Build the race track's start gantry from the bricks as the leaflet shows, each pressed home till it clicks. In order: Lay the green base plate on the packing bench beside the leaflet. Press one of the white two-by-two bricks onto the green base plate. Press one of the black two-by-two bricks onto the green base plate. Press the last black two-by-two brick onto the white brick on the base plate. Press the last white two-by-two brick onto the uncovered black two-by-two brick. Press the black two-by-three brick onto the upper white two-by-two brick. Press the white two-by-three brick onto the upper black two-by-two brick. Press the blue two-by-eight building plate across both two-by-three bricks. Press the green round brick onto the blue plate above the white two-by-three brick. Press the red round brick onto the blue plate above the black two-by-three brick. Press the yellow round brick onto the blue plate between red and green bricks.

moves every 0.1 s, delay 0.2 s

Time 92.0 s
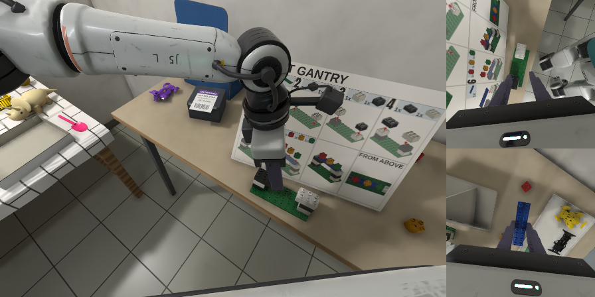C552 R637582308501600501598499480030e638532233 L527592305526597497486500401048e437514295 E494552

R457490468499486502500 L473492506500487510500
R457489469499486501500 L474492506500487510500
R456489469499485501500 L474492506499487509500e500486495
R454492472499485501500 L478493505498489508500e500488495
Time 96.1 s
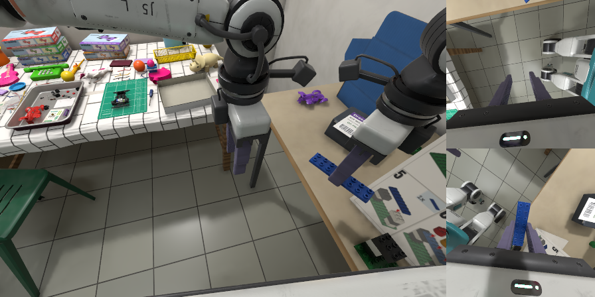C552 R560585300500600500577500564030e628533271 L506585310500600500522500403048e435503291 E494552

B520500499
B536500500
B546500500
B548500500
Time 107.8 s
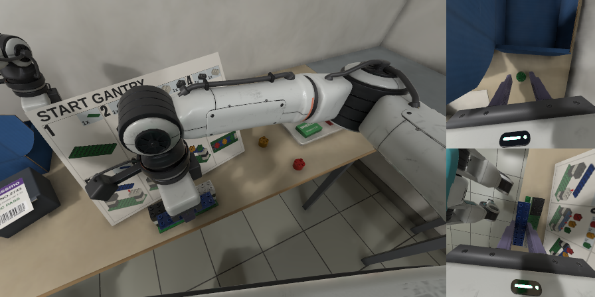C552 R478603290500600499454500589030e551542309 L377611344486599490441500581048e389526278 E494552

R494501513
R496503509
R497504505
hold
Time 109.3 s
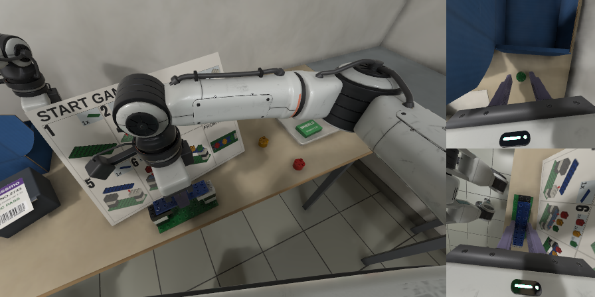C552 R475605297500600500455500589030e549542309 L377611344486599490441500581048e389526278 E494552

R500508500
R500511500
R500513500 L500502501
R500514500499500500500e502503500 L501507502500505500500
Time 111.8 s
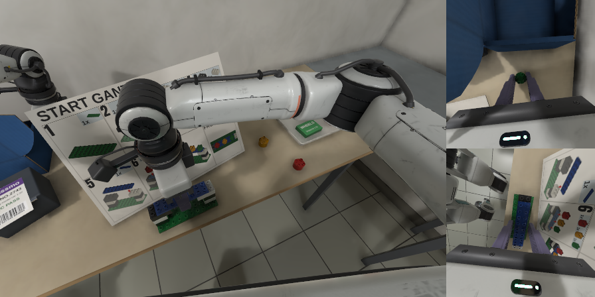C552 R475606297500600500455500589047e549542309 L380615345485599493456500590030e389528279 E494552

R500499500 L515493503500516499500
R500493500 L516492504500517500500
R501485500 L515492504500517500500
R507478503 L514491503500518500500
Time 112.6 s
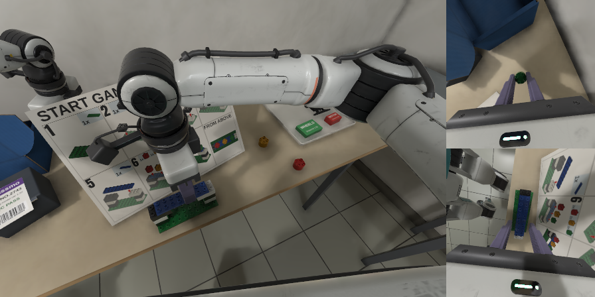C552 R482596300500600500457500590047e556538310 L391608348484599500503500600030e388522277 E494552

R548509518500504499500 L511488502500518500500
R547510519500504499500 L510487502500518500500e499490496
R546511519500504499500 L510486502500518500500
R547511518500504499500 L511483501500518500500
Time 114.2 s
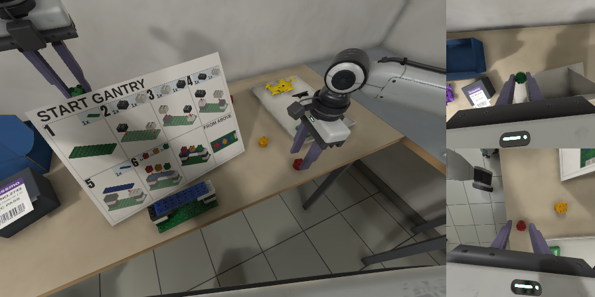C552 R556611329500600500480500598047e616543285 L418560343494599515592500539030e386504267 E494552

L523471485500517500500
L526479483500517500500
L529487480499518500500
L531496478499518500500
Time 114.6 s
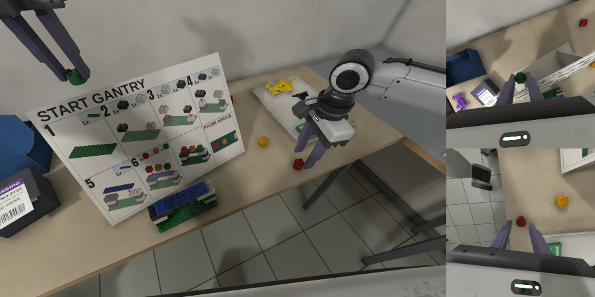C552 R557611330500600500481500598047e617543284 L429549336498598517599500513030e387498265 E494552

L531504478500518499500
L529512480500518499500
L528517481499518499500
L527520482499518500500
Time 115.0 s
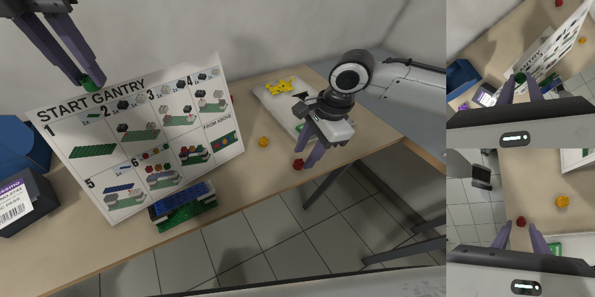C552 R557611330500600500481500598047e617543284 L441551328502598517599500488030e387498264 E494552

L527521483500518500500
L525521483500518499500e501504504
L524522484500518499500
L523523485500518500500
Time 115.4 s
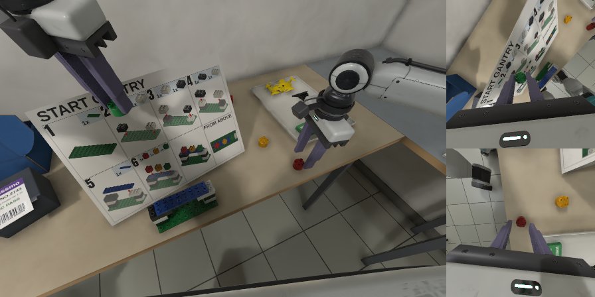C552 R557611330500600500481500598047e617543284 L453561319507599515591500459030e387501266 E494552

L522524486500518500500
L521524486500518499500
L520524486500518499500
L519524487500518500500
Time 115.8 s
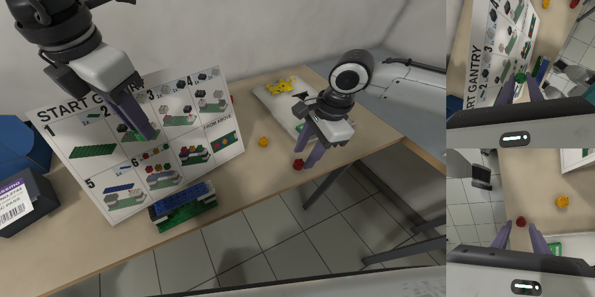C552 R557611330500600500481500598047e617543284 L463572313511598513576500435030e388504270 E494552

L519524488500518500500
L520524489499518500500
L521524490500518500500
L521524490500518500500e512507513
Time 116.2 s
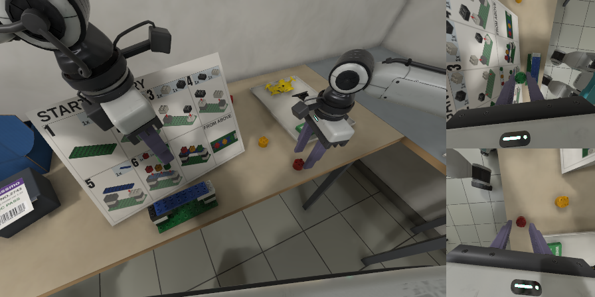C552 R557611330500600500481500598047e617543284 L472582307514599509555500417030e391509275 E494552

L522522491500518499500
L521519492500516499500
L519518493500514500500
L515516495500511500500
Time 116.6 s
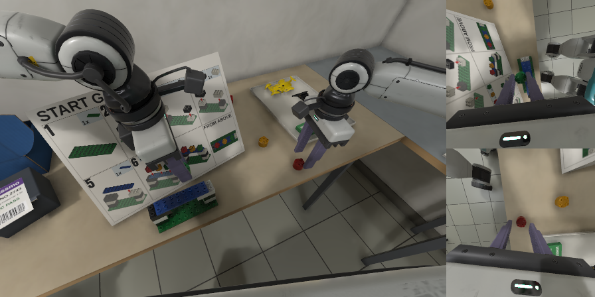C552 R557611330500600500481500598047e617543284 L480590304516599506535500406030e397512281 E494552

L511515496500509500500
L507514498
L504513499500502500500
L501507500
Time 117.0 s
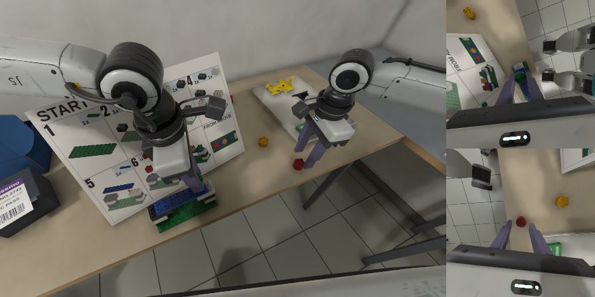C552 R557611330500600500481500598047e617543284 L485597302516599504522500402030e402516285 E494552

L500502500
hold
hold
L501502500
L501503501
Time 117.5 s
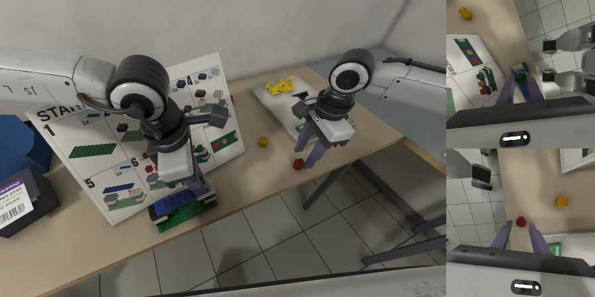C552 R557611330500600500481500598047e617543284 L486599302516599504521500402030e403517286 E494552

hold
hold
hold
L500503500
L500506500
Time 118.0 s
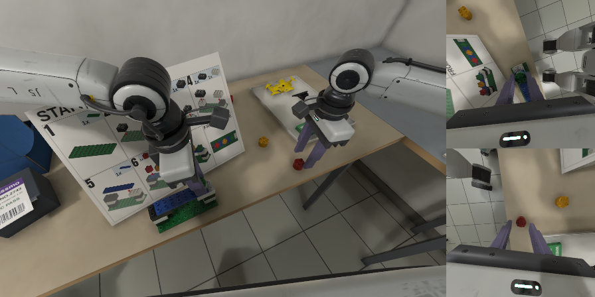C552 R557611330500600500481500598047e617543284 L486600302516599504521500402030e403517286 E494552

L500507500
R500501500 L500507500
R500507501 L500510500
R499513502500499500500 L500510500
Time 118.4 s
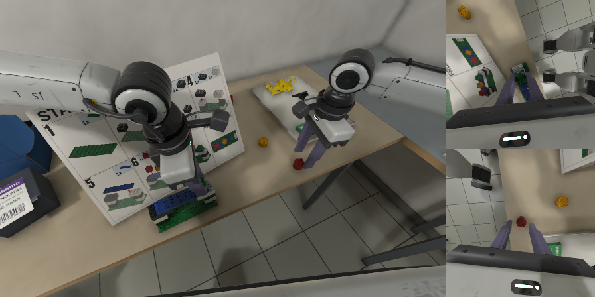C552 R557611330500600500481500598047e617543285 L486602303516599504521500402030e403518287 E494552

R499516501
R500516501
R500513501e500501500 L500506499500500500500
R500509501 L500502499
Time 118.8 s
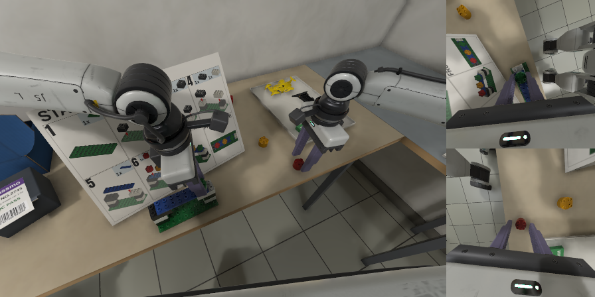C552 R557617330500600500480500598047e616545285 L486602303517599504521500402030e403519287 E494552

R500504501 L500501499
hold
R500500500
R500500500500500500468
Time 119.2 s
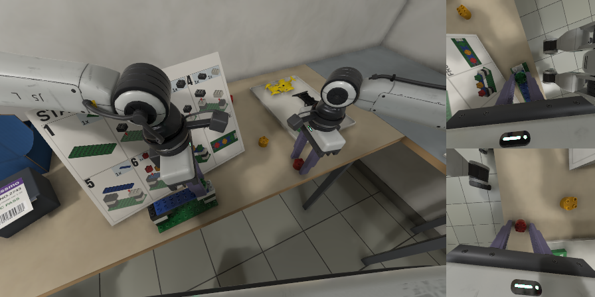C552 R557620330500600500480500598047e616545285 L486602302517599504521500402030e403518286 E494552

L500501500
hold
hold
hold
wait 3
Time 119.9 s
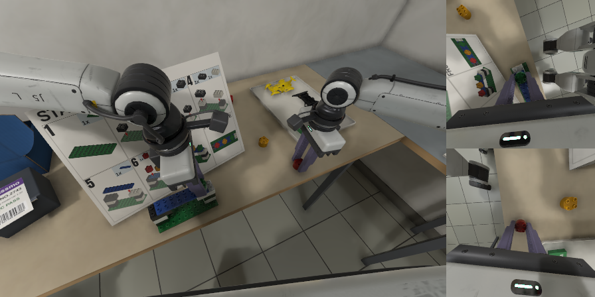C552 R557620330500600500480500598029e616545285 L486602302517599504521500402030e403518286 E494552

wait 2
R500493500 L500501500500500500518
R499484500
R498473497500499500500
R495467492
R486470480500498500500
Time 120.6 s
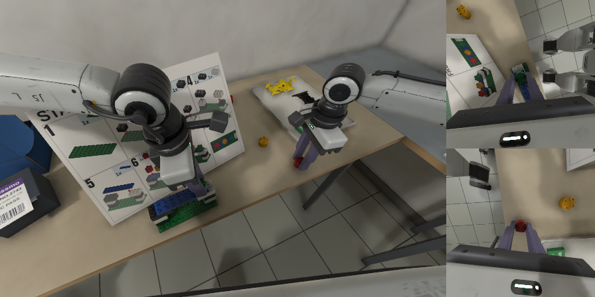C552 R557615330500600500480500598029e617543285 L486602302517599504521500402030e403519286 E494552

R477477469499497500500 L500498500
R468484466499496500500 L500491500
R461489468499496500500e482497518 L498484500
R456492472499496500500e474497524 L490477497
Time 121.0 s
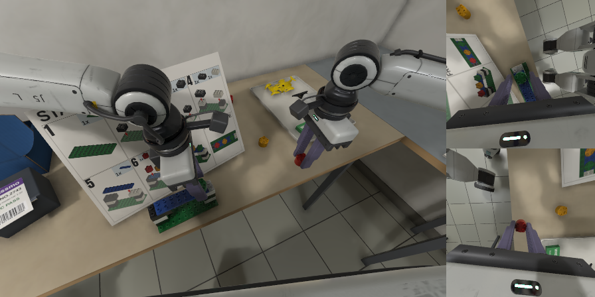C552 R549603320500600500476500597029e615540287 L486601302517599504521500402048e403518286 E494552

R455492476500496500500e469497526 L480474494500500501500
R453492479500497501500 L465483489499500502500
R452492481499497501500 L453494486499500503500e463497470
R451491483499496500500 L448502484499500503500e461502465
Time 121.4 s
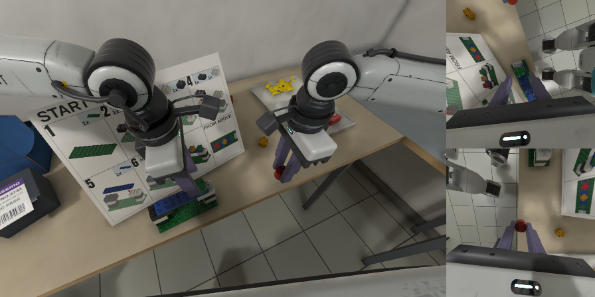C552 R527599307500600501470500595029e601539298 L477591300515599504521500402048e394514280 E494552

R451491484500496500500 L448505483499500503500e462507462
R450492486500497501500 L448507483499500503500e464511459
R450492487500497501500 L447508484499500504500e466513456
R450492488500496501500 L447508484499500504500e471515454
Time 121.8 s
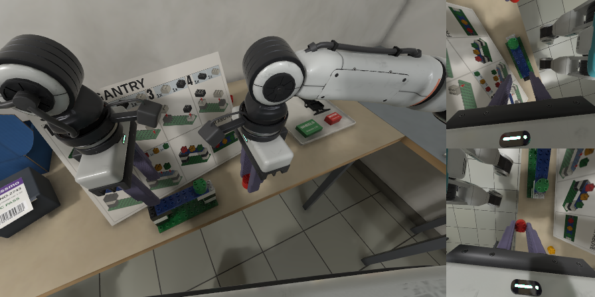C552 R509595301501600500465500594029e580537307 L457592293512599503521500402048e377516262 E494552

R449492490500496501500 L448508484499500504500e475517452
R449492491500496501500 L448508484499500503500e479517447
R450494491501496501500 L448507484499500503500
R453499491501497501500 L451507484499500504500
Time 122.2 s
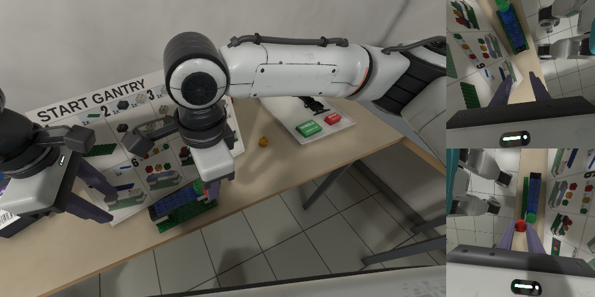C552 R484591295501600499459501591029e556534310 L431596285508600502521500402048e366524240 E494552

R458505493500497501500 L454507485499500504500
R471514496500498501500 L461506488499500504500
R484520498 L469504491499500504500
R493519499 L478503494
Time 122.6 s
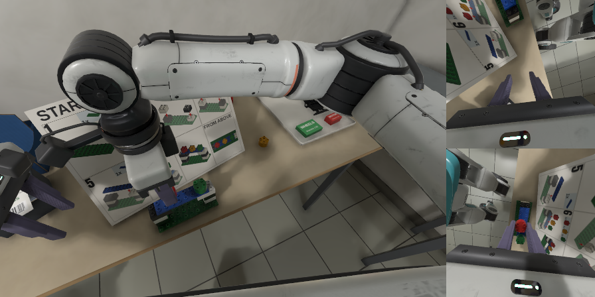C552 R466593292501600500455501590029e539535307 L412599279503600501521500402048e363532220 E494552

R498514500 L485502496499500502500
R500507500 L492501498
R501502500
hold
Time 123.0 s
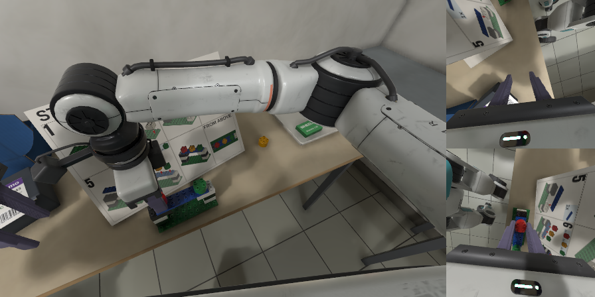C552 R464599292500600500455500590029e538538307 L405600277501600500521500402048e363535214 E494552

hold
R500502499
R499504499
hold
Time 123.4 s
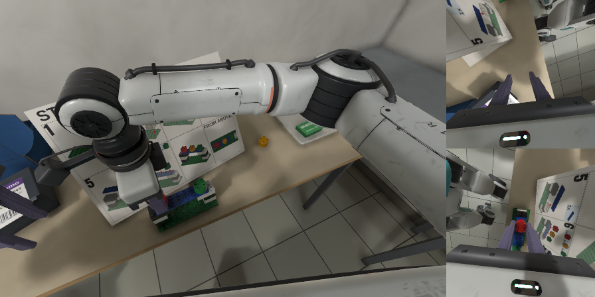C552 R464600291500600500455500590029e538538307 L404600277500600500521500402048e363534214 E494552

hold
hold
R500502500
R500505500
R500507500
